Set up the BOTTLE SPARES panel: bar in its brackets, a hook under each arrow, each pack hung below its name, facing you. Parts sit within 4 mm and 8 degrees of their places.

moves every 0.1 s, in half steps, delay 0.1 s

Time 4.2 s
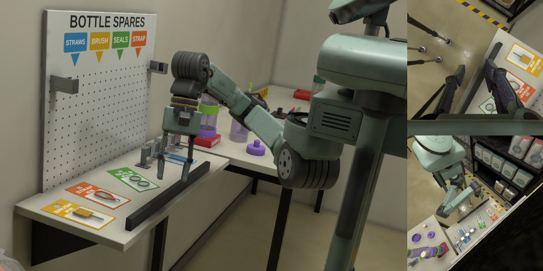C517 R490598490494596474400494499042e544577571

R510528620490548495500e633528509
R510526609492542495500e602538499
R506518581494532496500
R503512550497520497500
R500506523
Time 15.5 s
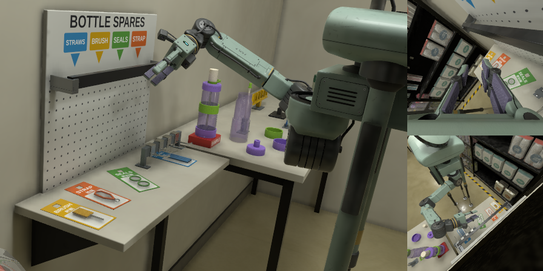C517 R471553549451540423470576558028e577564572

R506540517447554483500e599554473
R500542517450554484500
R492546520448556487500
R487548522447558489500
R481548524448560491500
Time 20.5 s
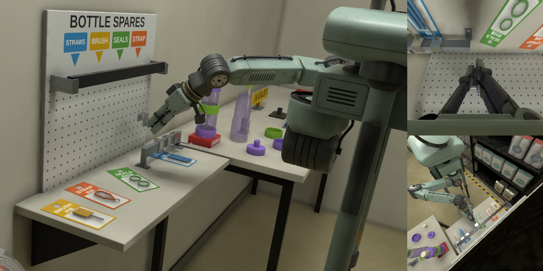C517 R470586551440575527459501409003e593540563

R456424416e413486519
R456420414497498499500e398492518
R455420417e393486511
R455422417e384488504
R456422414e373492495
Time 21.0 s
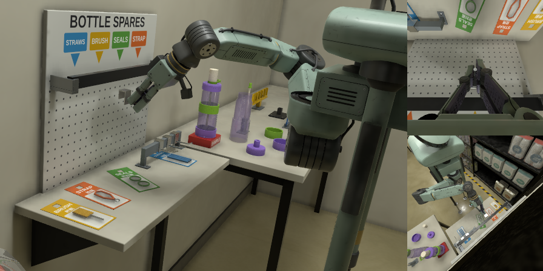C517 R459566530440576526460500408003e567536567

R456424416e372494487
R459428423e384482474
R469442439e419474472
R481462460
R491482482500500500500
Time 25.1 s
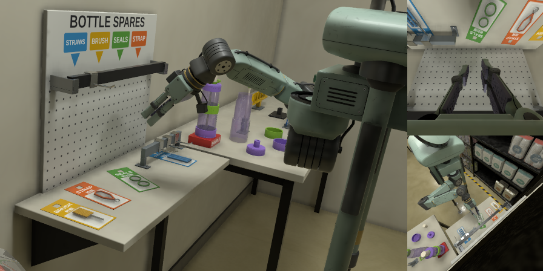C517 R473581543439575526460500409026e583565571

R536566600e580570469
R539566601e576562464
R538564599e567556463
R536560591500502500500e549552465
R528548571e537534474
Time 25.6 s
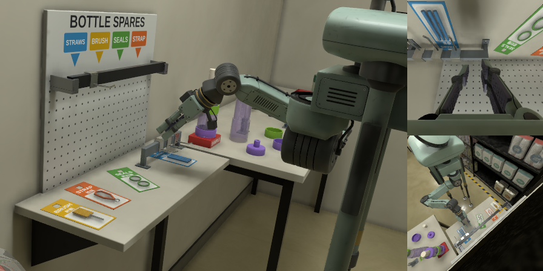C517 R484600572440575526459499409026e606587561

R519532546e522520484
R509516524e510510492
hold
hold
hold
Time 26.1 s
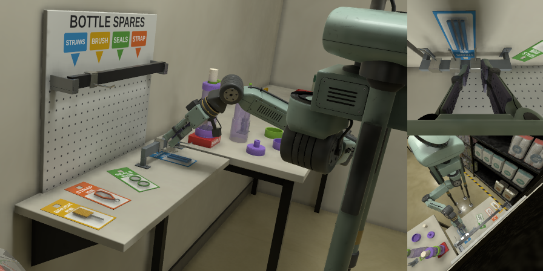C517 R487605581440575527459499409026e609590559

R496514501
R491530503
R489542504502498499500
R490542502
R494538500
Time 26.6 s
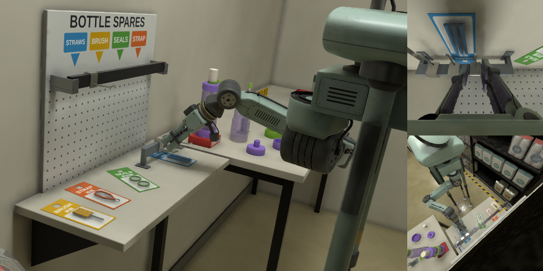C517 R486611581440575527459500409026e608593558

R498532501500500500474
R500518500
R500506500
hold
hold
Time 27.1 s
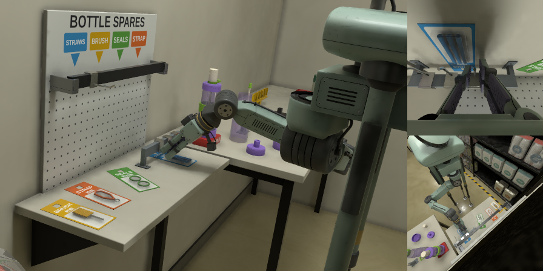C517 R485617581440575527460500409008e608598557

hold
hold
hold
R500496500
R500480500
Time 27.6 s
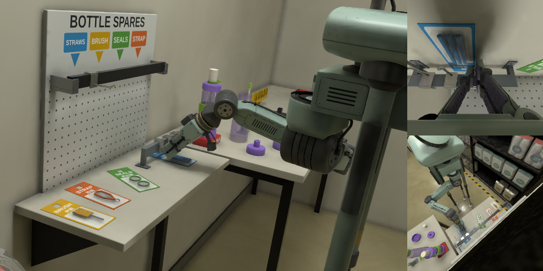C517 R485617581440575527460500409003e608597557

R499458498e496472512
R495424491e489450523
R487400477e475436530
R474396452e462428535
R464400430e445424537
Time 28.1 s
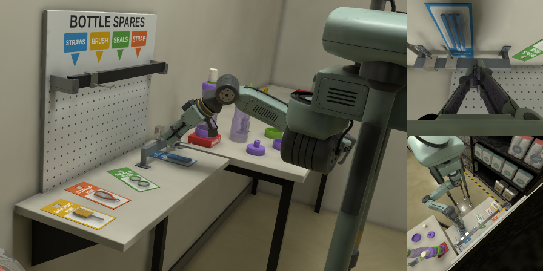C517 R483600578440575527459500409003e603584563

R459408421e438424535
R457408422e433420531
R457410422e428418524
R456408420e421414518
R457412422497500499500e416412509
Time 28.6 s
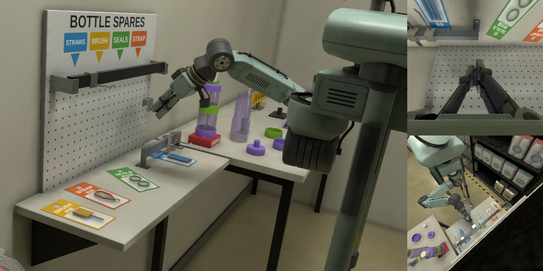C517 R473578560440575527459501409003e589567570

R457412422e413410500
R459412421e421414493
R460414425e424418485
R471434443
R480458463
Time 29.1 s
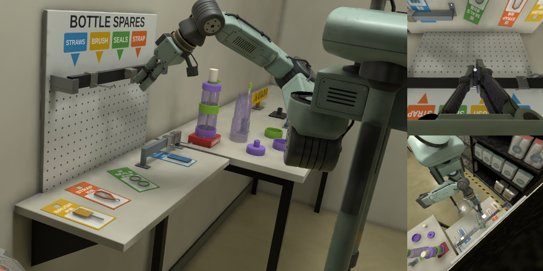C517 R461553538441576526459500409003e565541569

R489480483
hold
R500500500
hold
R498500501
R486502507
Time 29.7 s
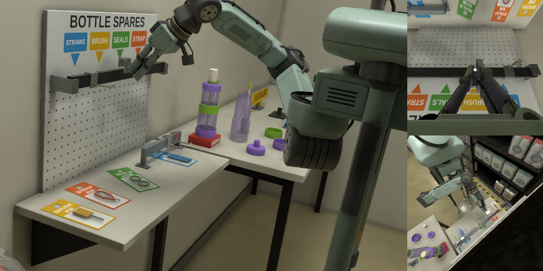C517 R460549534440576526459500409003e562539568

R473502512
R465504515
R469504514502500499500
R482508509
R493514505e503502501
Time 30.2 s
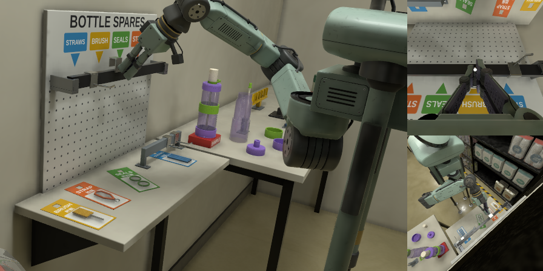C517 R453550537441576526460500409003e557539568

R499522503501500502500e508508504
R499528503e506512504
R498532501e507516506
R500526500
R500516500
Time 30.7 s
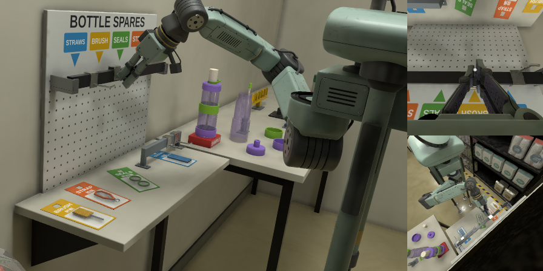C517 R453556537440576526460500409003e559541569

hold
hold
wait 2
R500500500500500500510
R500500500500500500508
hold
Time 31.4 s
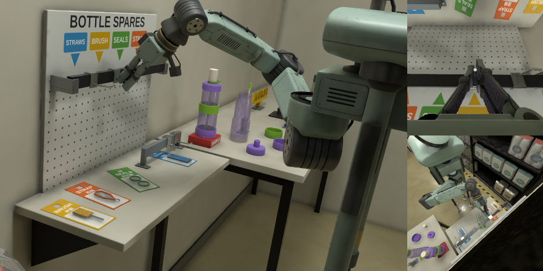C517 R453557537440576527460501409009e559542569

hold
R509500497500500500512
R526500489
R553498481
R578498474e554504502
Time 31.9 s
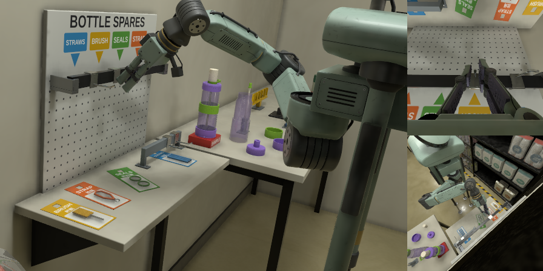C517 R455557536440576527460500409018e561543569

R581512489499500498500e565516504
R568532522499500496500e569540507
R551554558496500495500e571566508
R539566584495500493500e574576505
R537572595497500491500e572578499
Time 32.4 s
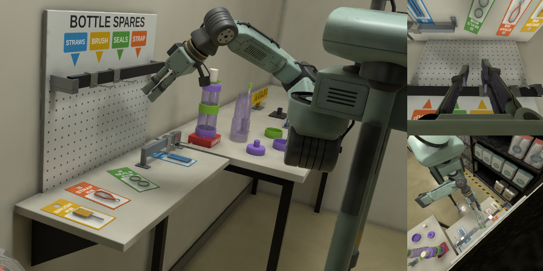C517 R473565541442577526460500409026e581555571

R536574598497500492500e569576492
R537578601497502492500e565574487
R536574600497502492500e558566483
R536576600497500492500e548562480
R536576600497500492500e544556480
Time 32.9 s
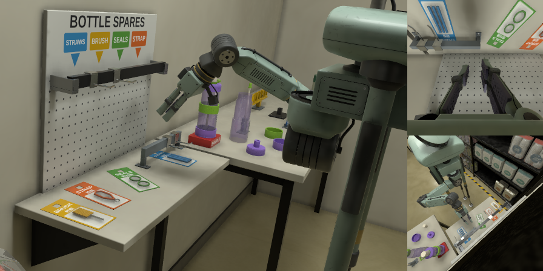C517 R482582564447581523459500409026e595571568

R536574598497502492500e536548481
R535572596498502494500e527542482
R530562581500502494500e520530486
R523546558
R514526533501500496500
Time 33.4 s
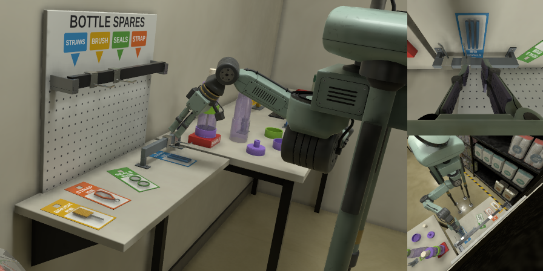C517 R491601589451585521459500409026e603583563

R505508515499500498500
hold
hold
hold
hold
R494514502
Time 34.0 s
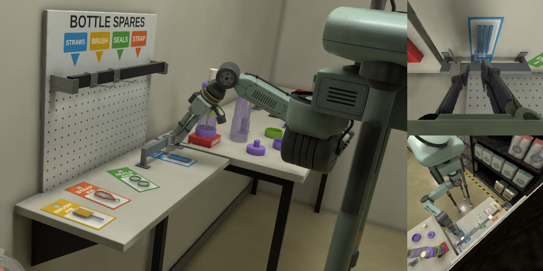C517 R493605593453586521459500409026e604585563

R491530503
R489542504
R490544502
R494540502e501518496
R498532501502498499474e502514495
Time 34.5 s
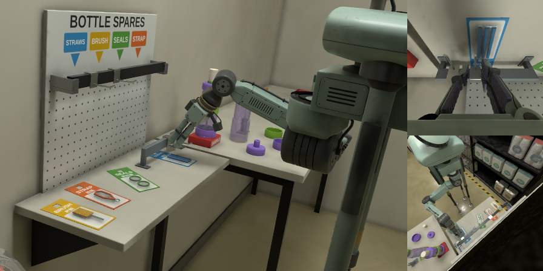C517 R490613594453586521459500409026e603590562

R500518500e503506497
R499506498500500500500
hold
hold
hold
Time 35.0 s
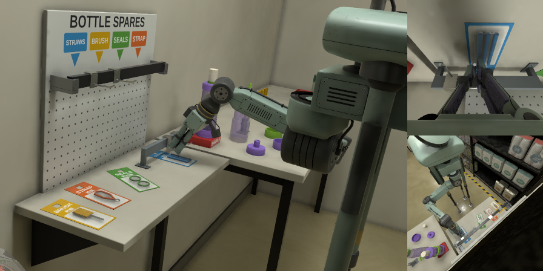C517 R490616594453586521459500409004e603591561

hold
hold
R500496500
R500478500
R499452498
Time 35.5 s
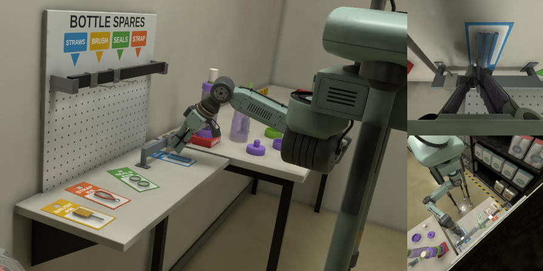C517 R490615594453586521459500409003e603590562

R493416488
R485390476e479432523
R473382455e465420526
R464388436e458422524
R458392426
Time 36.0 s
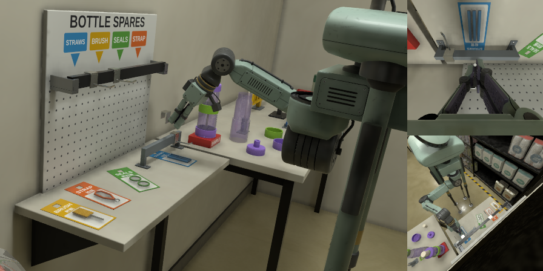C517 R485589585453586522459501409003e596574567

R457392424e440418518
R458392426e438414512
R458394426e438412506
R459394428497500499500e432412499
R459398430e434416494
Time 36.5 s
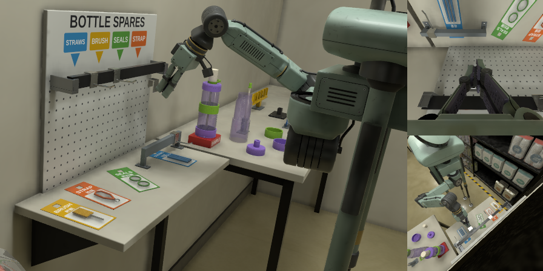C517 R476564568453586521459501409003e584556570

R467420446e448436491
R479448465e469460492
R489476483
R495492493
hold
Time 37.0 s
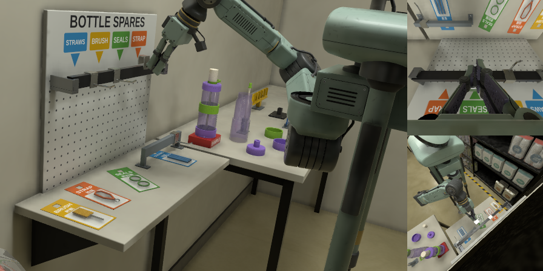C517 R469548557454586521459500409003e572541568

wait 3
R501500502
hold
R501500502
hold
hold
R488502507
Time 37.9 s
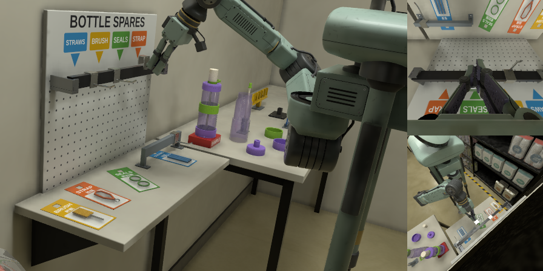C517 R469548557454586521459500409003e572541568

R473502512502498499500
R465504515
R468504512
R482508509
R492514503
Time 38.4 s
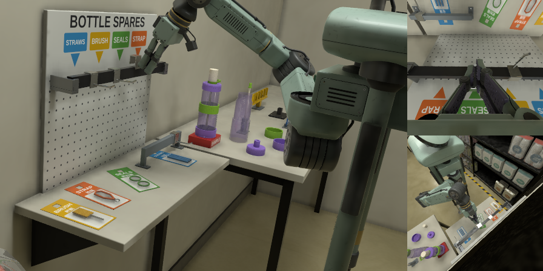C517 R463550560454586521460501408003e567541569

R498522501
R498530501e510510503
R499530503
R500526500501500502500
R500518500
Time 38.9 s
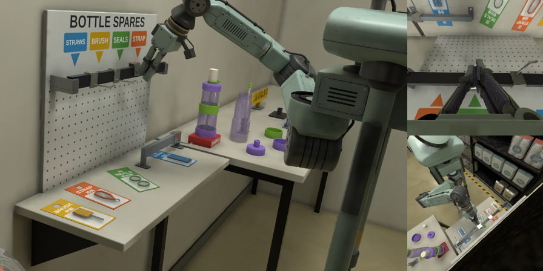C517 R463555560454586521460501408003e568543569

hold
hold
R500502500500500500510
R500502500500500500508
hold
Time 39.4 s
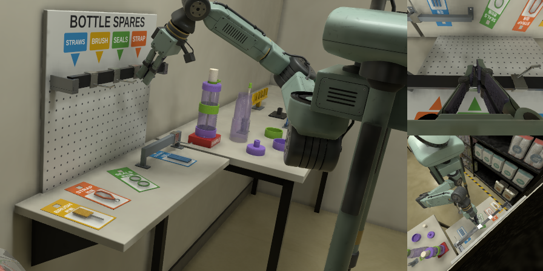C517 R463557560453586521460501408008e569545570

hold
R504498499500500500512
R521498492
R541498483
R568500475
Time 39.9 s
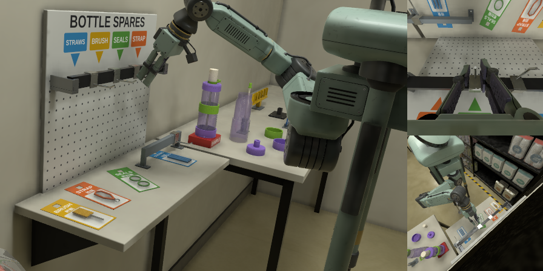C517 R467556559453586521460501408026e572546570

R586508479e575520496
R576532510501500502500e581542496
R558558547500500506500e581570496
R541580579501500508500
R536586591503500508500
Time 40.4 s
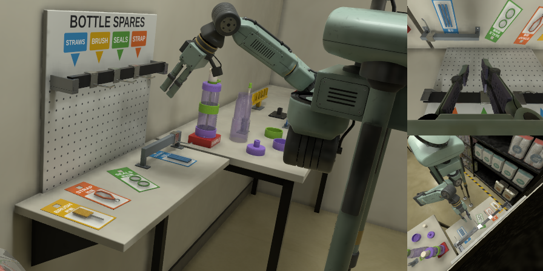C517 R483564562450584522460500408026e588555569

R535590596505500507500
R533590596505500507500e557592475
R534592598503500509500e554588467
R534590598503500509500e549586465
R535590596505500509500e538580465
